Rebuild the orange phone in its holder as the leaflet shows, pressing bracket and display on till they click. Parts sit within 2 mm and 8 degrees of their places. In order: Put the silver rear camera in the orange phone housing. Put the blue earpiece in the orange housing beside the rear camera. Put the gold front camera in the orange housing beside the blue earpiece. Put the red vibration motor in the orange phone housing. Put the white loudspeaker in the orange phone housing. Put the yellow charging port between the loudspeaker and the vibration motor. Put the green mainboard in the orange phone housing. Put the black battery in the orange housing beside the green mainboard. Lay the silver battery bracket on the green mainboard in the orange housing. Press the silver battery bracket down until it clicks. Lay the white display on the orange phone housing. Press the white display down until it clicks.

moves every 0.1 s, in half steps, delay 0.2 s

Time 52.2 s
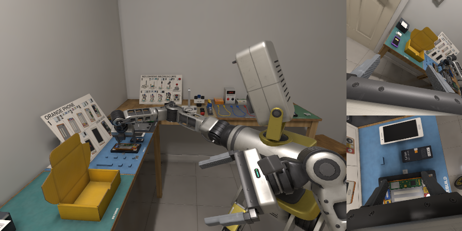C520 R435628495497585552600500506048e502589496 L517574331412542521501457590110e592610289

R509494520512444504500e547588526
R512496521512442504500e558570528
R513496522513442505500e568552531
R512496521513442508500e573550527
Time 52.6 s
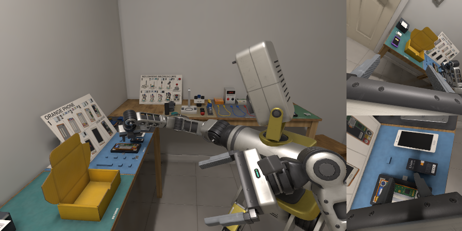C520 R437627499472580553589501546046e512608502 L517574331412542521501457590110e592610289

R512498521511442509500e577554519
R512500521510442510500
R512500521510442510500
R514502520508440511500
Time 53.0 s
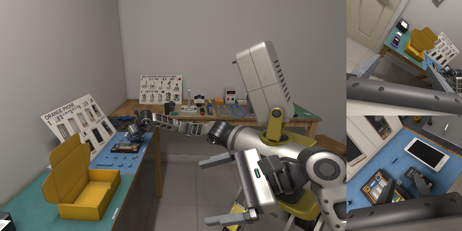C520 R440626504445573540560501580046e529619506 L517574332412542521501457590110e592610289

R514504517505442511500e568548492
R513506515504450509500
R509506513502460510500
R506506508502474506500
